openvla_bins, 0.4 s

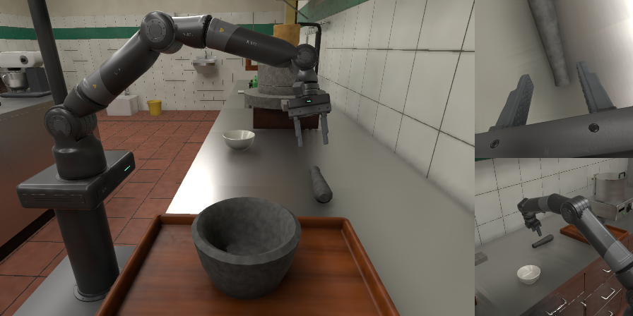R 206 -45 751, 12 99 -2, -97 12 20, 55. Camera 1219, -2 -93 -37

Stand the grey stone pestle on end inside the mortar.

135 132 145 104 126 136 148
